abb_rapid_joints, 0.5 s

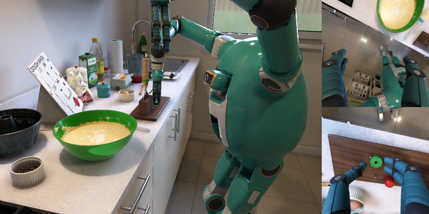R joints 102 83 -98 130 95 -70 -15, 348 -252 50, 1 0 -100, 16 99 0, 38, tips 0 -28 145, 12 27 146, -12 27 146. L joints 134 73 -88 79 122 -115 130, 424 279 399, 0 1 -100, 0 -100 -1, 126, tips 0 75 145, 12 -74 147, -12 -74 147. Torso joints 480. Base. Camera 522 978 497, -15 -92 -37, -99 15 2
T_ROB_R: MoveAbsJ [102.2,82.8,-97.7,130.2,94.9,-70.1,-15.2], vmax, fine, tool0;
T_ROB_R: g_MoveTo 38.4;
T_ROB_R: Set_thumb [0.0,-28.1,145.2];
T_ROB_R: Set_index [11.5,27.3,146.3];
T_ROB_R: Set_middle [-11.5,27.5,146.4];
T_ROB_L: MoveAbsJ [134.4,72.6,-87.6,79.1,121.8,-115.0,129.6], vmax, fine, tool0;
T_ROB_L: g_MoveTo 126.1;
T_ROB_L: Set_thumb [0.0,75.1,145.4];
T_ROB_L: Set_index [11.5,-74.1,146.5];
T_ROB_L: Set_middle [-11.5,-74.1,146.5];
Set_torso [480.3];
Set_base [0.0,0.0,0.0];

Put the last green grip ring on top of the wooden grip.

T_ROB_R: MoveAbsJ [100.2,81.8,-98.6,129.8,92.3,-68.4,-14.6], vmax, fine, tool0;
T_ROB_R: g_MoveTo 37.5;
T_ROB_R: Set_thumb [0.0,-26.8,145.7];
T_ROB_R: Set_index [11.5,26.7,146.2];
T_ROB_R: Set_middle [-11.5,25.9,146.8];
T_ROB_L: MoveAbsJ [134.5,72.6,-87.6,79.0,121.8,-115.0,129.7], vmax, fine, tool0;
